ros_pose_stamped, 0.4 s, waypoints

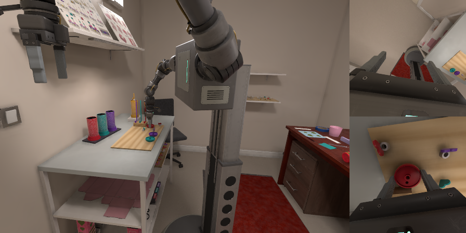R 247 -621 881, -1 0 -100, 21 98 0, 67. L 548 320 1348, 0 0 -100, 0 -100 0, 110. Base. Camera 347 811 1380, -20 -94 -28, -98 21 2
right_pose: {position: {x: 0.2469, y: -0.6214, z: 0.8806}, orientation: {x: -0.104, y: -0.995, z: 0.001, w: 0.003}}
right_gripper: {position: 0.0670}
left_pose: {position: {x: 0.5478, y: 0.3200, z: 1.3481}, orientation: {x: 1.000, y: 0.000, z: -0.001, w: 0.000}}
left_gripper: {position: 0.1100}
base: {forward: 0.0000, left: 0.0000, turn_left: 0.000}

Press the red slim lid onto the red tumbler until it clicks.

right_pose: {position: {x: 0.2521, y: -0.6142, z: 0.9267}, orientation: {x: -0.132, y: -0.991, z: 0.001, w: 0.004}}
right_gripper: {position: 0.0573}
left_pose: {position: {x: 0.5478, y: 0.3199, z: 1.3481}, orientation: {x: 1.000, y: 0.000, z: -0.002, w: 0.000}}
